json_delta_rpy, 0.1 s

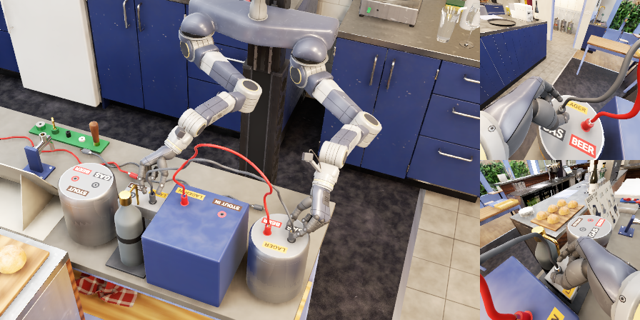R 712 -85 239, 66 23 -72, 34 -94 1, 14, tips 16 26 124, 15 67 126, 7 44 66, -10 42 59, -22 41 53. L 718 360 261, 45 -54 -71, -76 -64 1, 16, tips 16 -25 124, 15 -67 126, 7 -44 66, -10 -42 59, -22 -40 54. Base. Camera 1795 556 1488, -70 -24 -67, -35 94 3

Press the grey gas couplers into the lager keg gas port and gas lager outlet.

{"right": {"grip": 0.16, "ring": {"ring_x": 0.0, "ring_y": -0.1, "ring_z": -0.9}, "little": {"little_x": -1.1, "little_y": 0.6, "little_z": -1.4}}, "left": {"grip": 0.15, "thumb": {"thumb_x": -0.3, "thumb_y": -1.0, "thumb_z": 0.2}, "middle": {"middle_x": 0.0, "middle_y": 1.5, "middle_z": 0.3}, "little": {"little_x": -1.1, "little_y": -1.2, "little_z": -0.2}}}
